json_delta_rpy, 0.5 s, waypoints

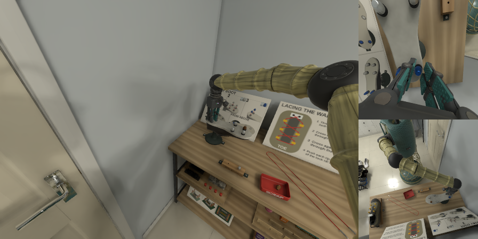R 900 82 181, 1 -1 -100, -74 67 -1, 22. Camera 133 29 672, 78 28 -56, 34 -94 0

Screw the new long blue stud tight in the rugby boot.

{"arm": {"position": {"x": 0.3, "y": -0.4, "z": -1.8}, "rotation": {"roll": 0.0, "pitch": 0.7, "yaw": 61.9}}}
